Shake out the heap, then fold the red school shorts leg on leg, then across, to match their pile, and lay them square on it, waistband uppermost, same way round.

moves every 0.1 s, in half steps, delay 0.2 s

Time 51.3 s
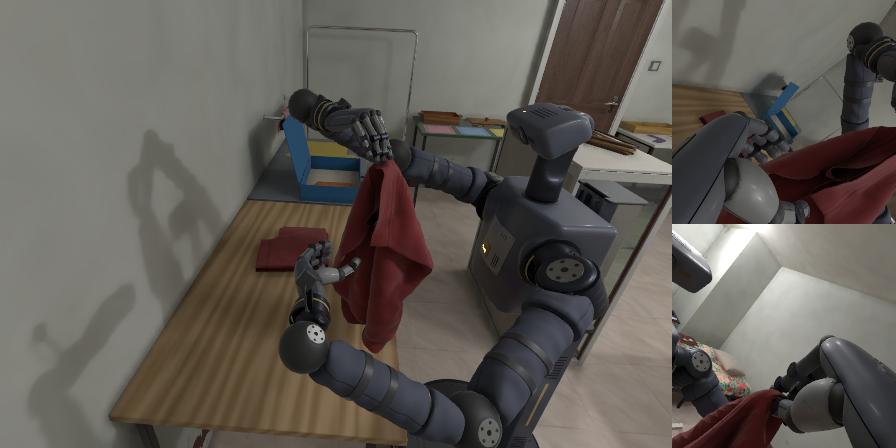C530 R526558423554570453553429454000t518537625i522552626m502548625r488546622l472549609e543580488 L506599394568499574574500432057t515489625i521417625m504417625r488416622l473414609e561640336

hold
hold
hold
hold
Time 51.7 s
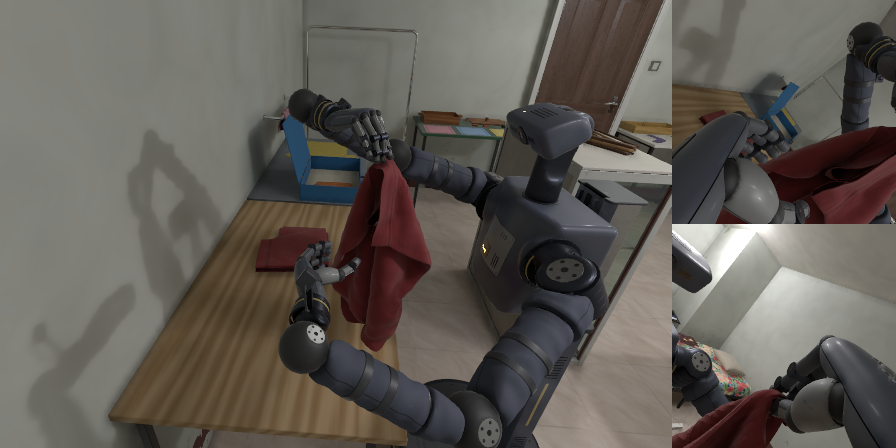C530 R526558423554570453553429454000t518537625i522552626m502548625r488546622l472549609e543580488 L506599394568499574574500432057t515489625i521417625m504417625r488416622l473414609e561640336

hold
hold
hold
hold
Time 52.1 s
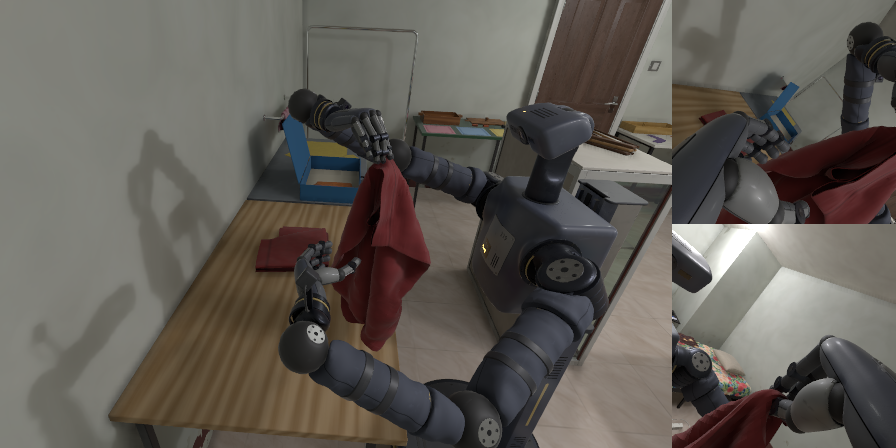C530 R526558423554570453553429454000t518537625i522552626m502548625r488546622l472549609e543580488 L506599394568499574574500432057t515489625i521417625m504417625r488416622l473414609e561640336

hold
hold
hold
hold
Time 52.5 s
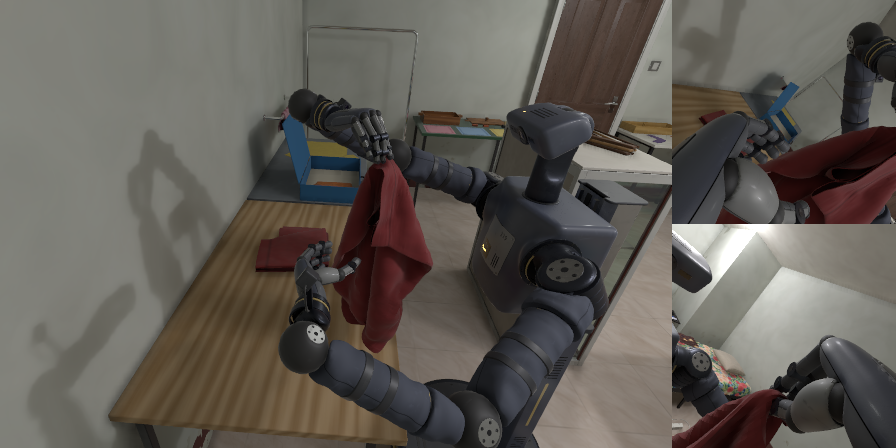C530 R526558423554570453553429454000t518537625i522552626m502548625r488546622l472549609e543580488 L506599394568499574574500432057t515489625i521417625m504417625r488416622l473414609e561640336

L502500504500502500500t500499500i500502500m500502500r500502500l500503500
L504500508500504500500t500496500i500505500m500505500r500505500l500506500
L508500514500508500500m500505500l500506500
L512502520500512500500t500496500i500505500m500505500r500505500l500505500
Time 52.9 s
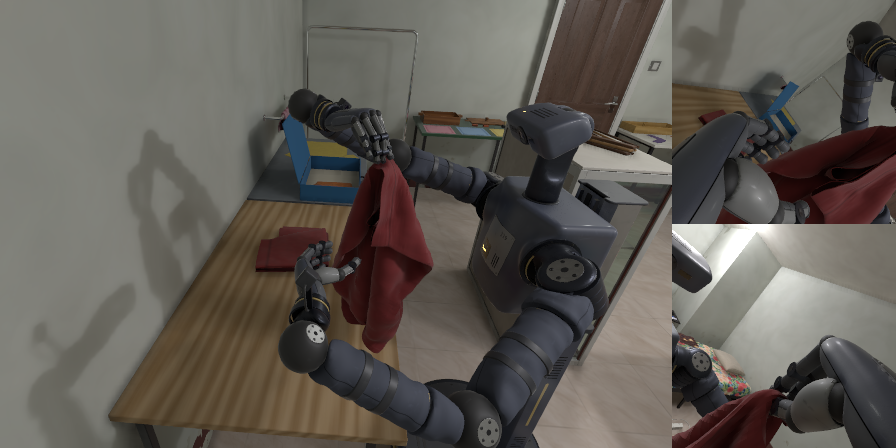C530 R526558423554570453553429454000t518537625i522552626m502548625r488546622l472549609e543580488 L506599394569499573573500431054t515488625i521419625m504419625r488418622l473417609e560640337

L516504526500516500500t500496500i500504500m500504500r500504500
L518504528498518502500t500500499i500500501m500501500
L518504530500518502500t500492499i500504500m500502500
L520502528500518500500t500498500i500501500
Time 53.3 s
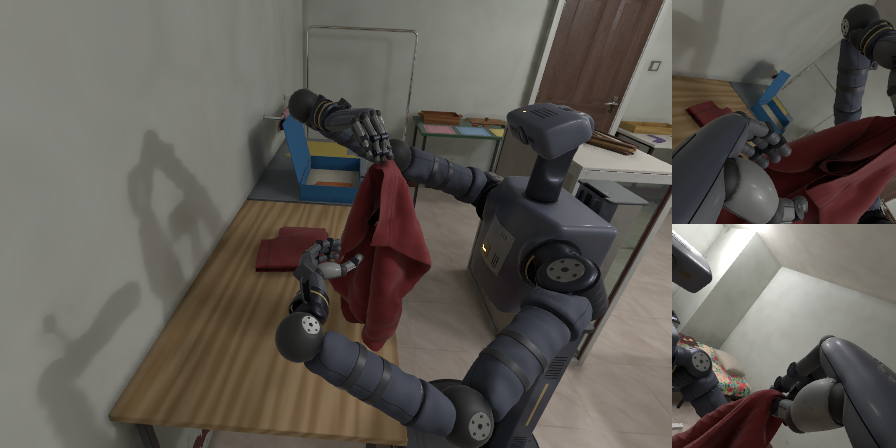C530 R526558423554570453553429454000t518537625i522552626m502548625r488546622l472549609e543580488 L510600399576500565565500424044t515484625i521424625m504424625r488423622l473422609e558640340

L522502526500518500500t500493499i500505499m500503499
L522500524500516502500t500501500i500499500m500501500e492498510
L524500524500512500500
L526500520m500499500
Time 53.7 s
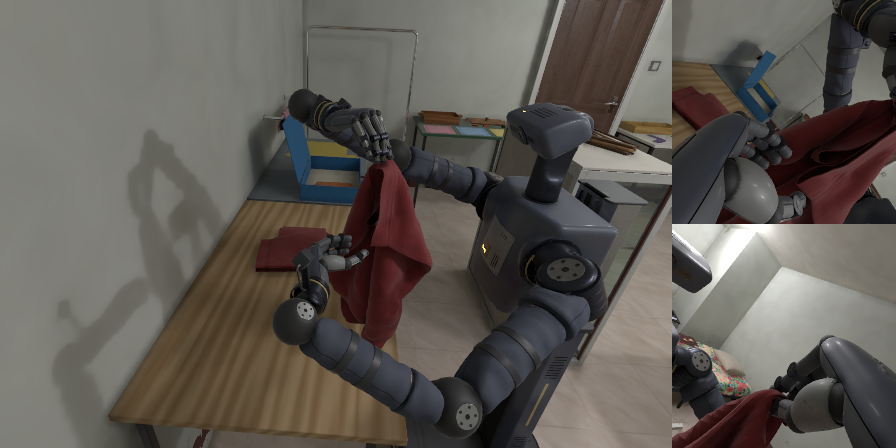C530 R526558423554570453553429454000t518537625i522552626m502548625r488546622l472549609e543580488 L514600404584500554554500416037t515478624i521427625m504426625r488424622l473422609e555641344

L526500520
L526498518
L528500518
L530500516
